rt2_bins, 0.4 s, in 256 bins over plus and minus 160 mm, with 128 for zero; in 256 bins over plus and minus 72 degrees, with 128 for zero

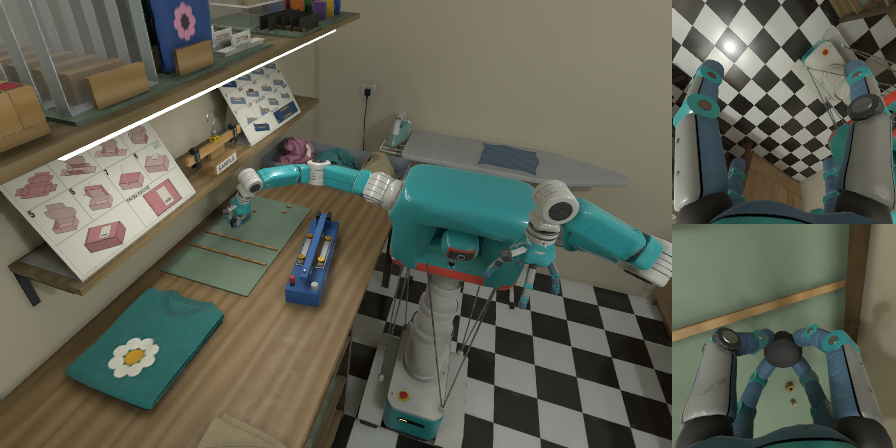R 101 -809 893, -1 -41 -91, -83 -51 23, 27, tips 0 -21 122, 20 0 123, 0 20 123, -21 0 122. L 399 130 1164, 1 0 -100, 0 -100 0, 126, tips 0 73 123, 73 0 123, 0 -73 123, -73 0 123. Base. Camera 1153 -87 1773, -78 -23 -58, -31 95 4

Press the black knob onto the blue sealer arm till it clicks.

0 157 174 137 158 127 128 230 128 128 128 128 128 128 128 128 128 128 128 128 128 128 128 128 128 128 0 128 128 128 128 128 128 128 128 128 128 128 128 128 128 128
